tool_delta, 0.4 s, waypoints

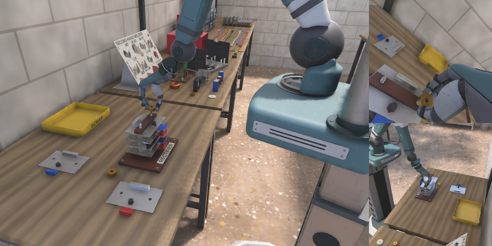R -108 388 807, 0 100 0, -90 0 44, 21, tips 16 24 124, 24 61 125, 6 60 124. Base. Camera 552, 1 49 87, 100 -2 0

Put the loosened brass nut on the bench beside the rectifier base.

R452484506500500512485t501511498i499493498m500496499 B500500500
